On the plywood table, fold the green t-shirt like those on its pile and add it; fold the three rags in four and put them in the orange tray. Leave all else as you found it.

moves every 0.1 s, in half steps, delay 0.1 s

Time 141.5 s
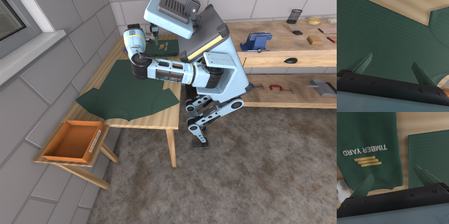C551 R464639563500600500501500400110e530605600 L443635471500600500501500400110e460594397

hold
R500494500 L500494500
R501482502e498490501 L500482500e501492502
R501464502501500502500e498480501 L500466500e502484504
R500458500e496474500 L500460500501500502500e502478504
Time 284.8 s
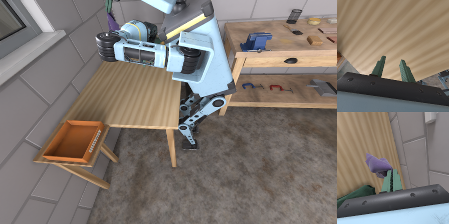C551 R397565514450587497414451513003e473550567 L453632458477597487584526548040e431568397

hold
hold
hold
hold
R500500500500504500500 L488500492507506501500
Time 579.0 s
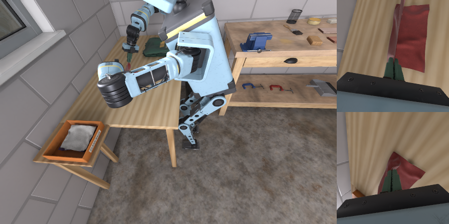C551 R411647500461590480574543551001e470573574 L405647436473582551592538489002e447580340

R554534494501500508500e509518511 L551534493501500508500
R550538493501500508500 L547538492501500508500
R548542494501500508500 L545542493501500508500
R543546494501500508500 L541546495502500510500
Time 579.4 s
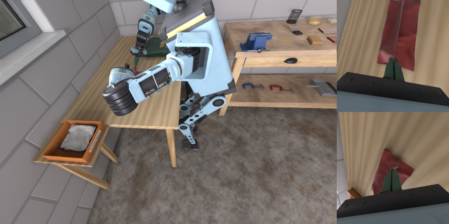C551 R422655498456588481571547552001e472578577 L416655435468580551590543490002e450586336

R538546496501500508500e508556509 L536544497502500510500
R530542498501498508500e515566509 L529540496501500508500
R522534499501500506500e515556509 L521532497501500506500
R516528497500500504500e511542504 L514526498500500504500
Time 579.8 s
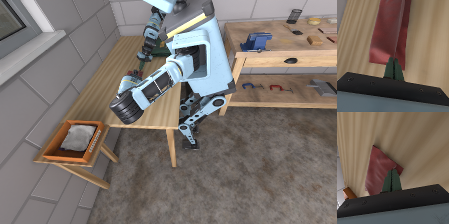C551 R430664498451585481568551552001e474590579 L423664434463577552587548490002e453595334

R508518499e507528501 L510518498
R503506501501500502500e504512500 L504506498
hold
hold
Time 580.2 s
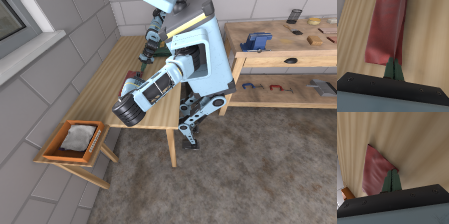C551 R432667497449584482567552552001e476596579 L424667433462576552586550490002e454599333

hold
hold
R500500500500500500513 L500500500501500502512
R500498500500500500519 L500498500501500502518
hold
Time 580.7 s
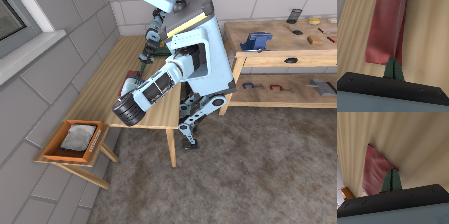C551 R432667497449584482567552552010e476596579 L424667433462576552586550490009e454599333

R503498501 L501496497
R518496505498500496500 L513496485498500496500
R535492511499500492504 L527492473497500493505
R541478515498500486500 L533480466492498486500e513464481
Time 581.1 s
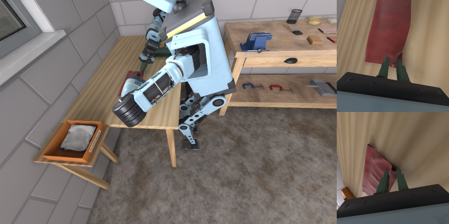C551 R433666498450585481568552552020e477596580 L425666432462577552586549490020e456598332

R540468517497500479500 L531468467485494480500
R530462518499500478500e516454517 L521464478484488479500
R518464516502500484504 L513466490486484478500
R509468516502500490500 L508468499491478480500
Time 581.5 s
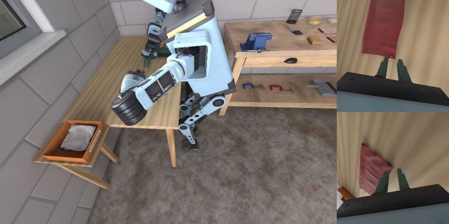C551 R441660501461590480574543551024e482589585 L432660426470585543592538491025e457590329

R507474516504502494500 L503470503495474483504
R507478516504502494500 L501474506495472485500
R505478515503502497504 L499476507495470485500
R503480516503502497500 L500478509495470485500e476478526
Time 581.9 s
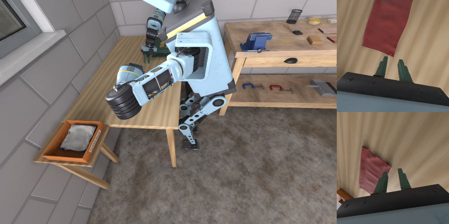C551 R443654505467593483577537552028e484584586 L433654426475591534597524507029e453586333

R504480518505502496500 L500478509495472485500
R504480518505502496500 L500480511495472485500
R504482520505500496503 L500482511495470485503
R501480522505500496500 L499480512495470485500
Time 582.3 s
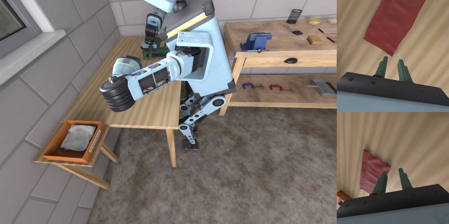C551 R444650509469594486579534552032e487581588 L433649428479594526595514527029e448582339

R500478524505502496500 L501482513495472485500
R501476526505500498500 L499486513497472488500
R501474528505498498503 L498486516499468492500
R500474530507498497500e521480508 L498486516498468495500e481484532
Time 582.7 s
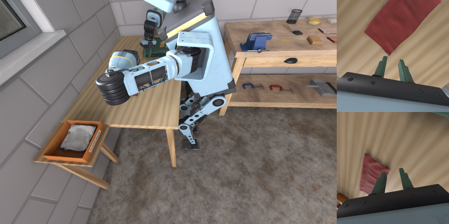C551 R444645514471595489580530553035e491579590 L433645431484597519588505547032e444580344

R499472533507496497500 L498484521496468495500
R499470538508496499500 L496486521496468495500
R499470542508496499503 L495486524498468496500
R500470544507496497500 L494488527497468497500
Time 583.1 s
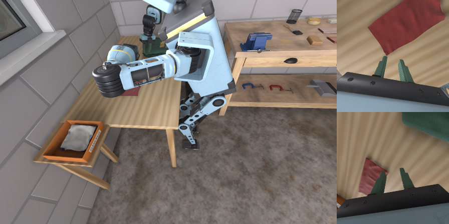C551 R444639521473596494579526556038e496576592 L433642435484598513574503567032e440577352

R499468546507496497500 L493488529496468495500
R498468549508496499500 L492490532498468495500
R498468549508498499500 L492490532498468496503
R500470544505498498500 L493492529497472497500e486488543
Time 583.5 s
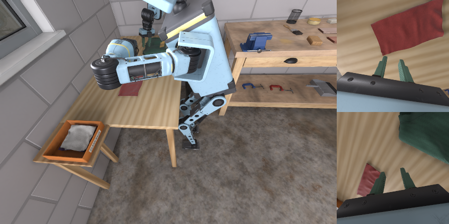C551 R444632531475597499577521560041e504575595 L431639441485599507556503583032e436575361

R497474538505498498503 L493494525497476497500e489490540
R498480531 L495496519499482498500e493494525
R499486522504498498500 L497498512499488498503
R499492512 L499498507
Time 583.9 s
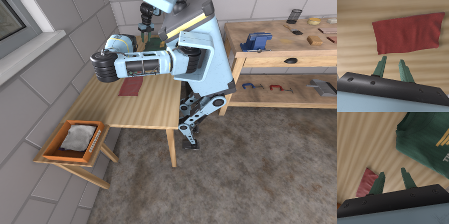C551 R443626540476597502577518562044e509575596 L430638446486599503539503592035e434574369

L499500503500498500500
hold
hold
hold
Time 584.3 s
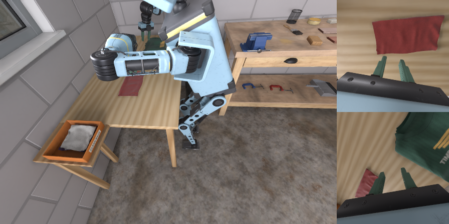C551 R443625541476597503576517562044e510575596 L430638447486599502537503593035e433573370

hold
L492504517500496500500
L484508538499492498500
L477512558501488497500
L474516570503484497500
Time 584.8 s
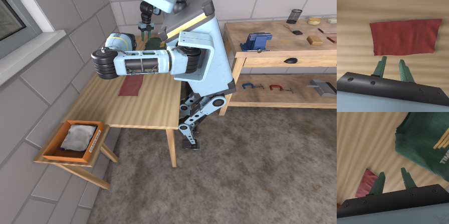C551 R443625541476597503576517562044e510575596 L427639453487599501533503594035e432574374

L473522577503482497500
L476526579502482499500
L479528577502484499500
L486532576501486497500
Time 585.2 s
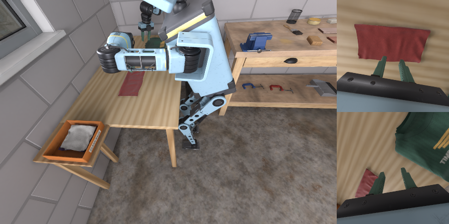C551 R443625541476597503576517562044e510575596 L422644469489599501521501598035e430578390

L489536575499488498500
L490540572497494499500
L493546569497498499500
L494550566497498499500
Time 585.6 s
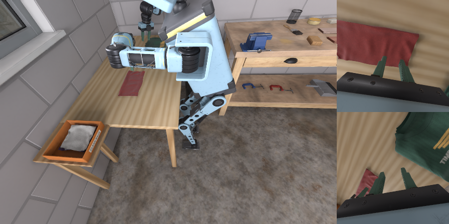C551 R443625541476597503576517562044e510575596 L419652485491600499514502599035e432584408

L496546556497498499500
L499538546497498499500
L497532534497498499500
L500524524
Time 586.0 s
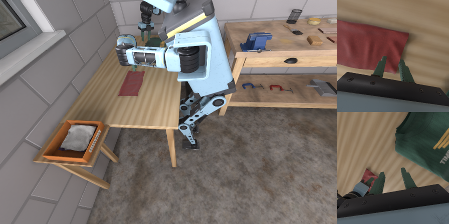C551 R443625541476597503576517562044e510575596 L419661497493600496512505599035e437591423

L499512512
hold
L500500500
hold
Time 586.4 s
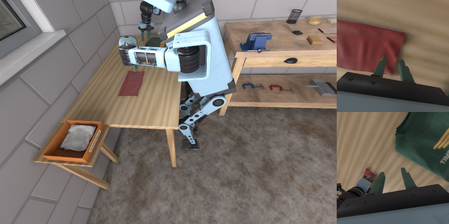C551 R443625541476597503576517562044e510575596 L419664499493600496512505599035e439594428

hold
L500506500
L499512503
L501520502
L501524502
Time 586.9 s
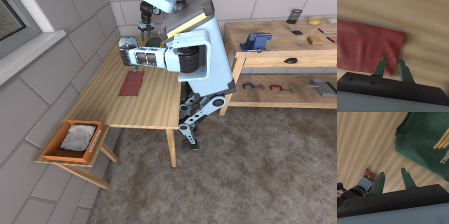C551 R443625541476597503576517562044e510575596 L419665499493600496512505599035e440595428

L500522500
L500520500
L500514500
L501510502
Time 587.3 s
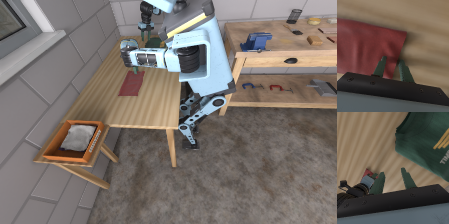C551 R443625541476597503576517562044e510575596 L419670499493600496512505599035e441597429

hold
L500506500500500500496
hold
L500506496498500501495
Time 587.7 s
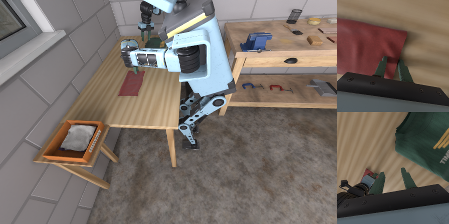C551 R443625541476597503576517562044e510575596 L419670499493600496512505599031e441598429

L499506494
L499506492500500500495
hold
L499506494500500500496
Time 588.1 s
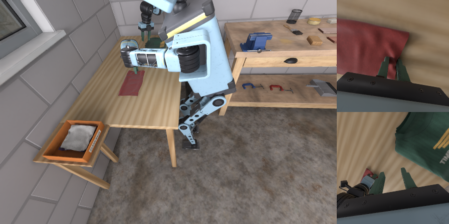C551 R443625541476597503576517562044e510575596 L419670499492600496512505599022e440598428

L499506492
L499506492500500500496
L499506492
L499506494500500500493
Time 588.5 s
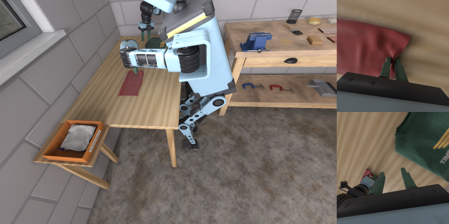C551 R443625541476597503576517562044e510575596 L418670498492600496512505599014e440597427

L498506490498500501493
L498506490
hold
hold
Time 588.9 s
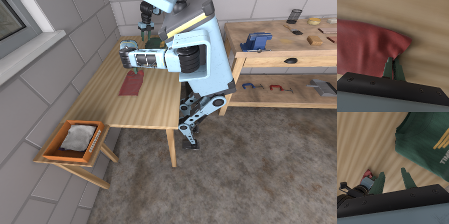C551 R443625541476597503576517562044e510575596 L418670496492600496512505599006e439597426

hold
L499494494501498497500
L498478490
L496460486504500498500e485470476
L500450485505502498495
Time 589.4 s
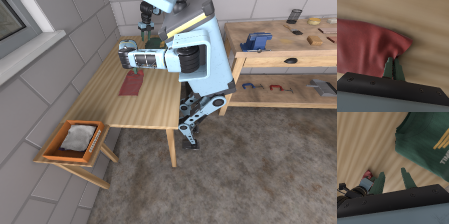C551 R443625541476597503576517562044e510575596 L418668495493600496511504599005e438596424

L497448477507500497500
L497450473510500498500
L496454467512500497500
L496458462512500497500
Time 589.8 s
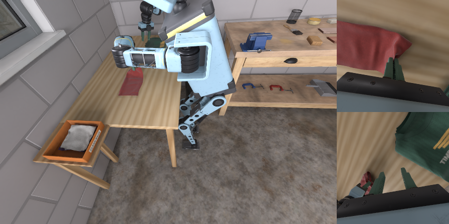C551 R443625541476597503576517562044e510575596 L418657491494600502512499599003e434589415

L496464460512500497500
L497468458513500499500
L497472453513500499500
L496476451512500497500
